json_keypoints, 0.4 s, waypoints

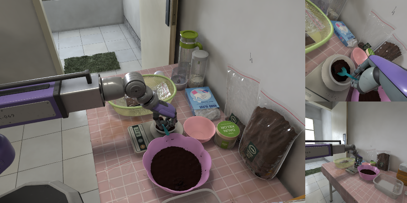R 467 -530 97, -13 -5 -99, 66 -75 -5, 4, tips 14 39 123, 22 57 122, 4 59 120, -9 31 78, -18 32 70. Camera -72 -754 727, 67 34 -66, 45 -89 0
{"arm": {"points": [482.7, -523.9, 215.3, 458.6, -520.5, 97.2, 474.6, -538.6, 95.9], "thumb": [14.2, 38.8, 122.6], "index": [22.2, 57.4, 121.8], "middle": [3.8, 58.5, 120.3], "ring": [-8.7, 31.4, 77.7], "little": [-18.4, 31.9, 70.4]}}

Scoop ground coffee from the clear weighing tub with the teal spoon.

{"arm": {"points": [480.8, -571.6, 227.0, 465.6, -563.4, 107.9, 479.8, -577.4, 106.8], "thumb": [14.6, 49.2, 118.7], "index": [21.7, 53.0, 120.6], "middle": [4.1, 54.3, 118.5], "ring": [-8.8, 31.4, 77.1], "little": [-18.2, 32.2, 70.8]}}
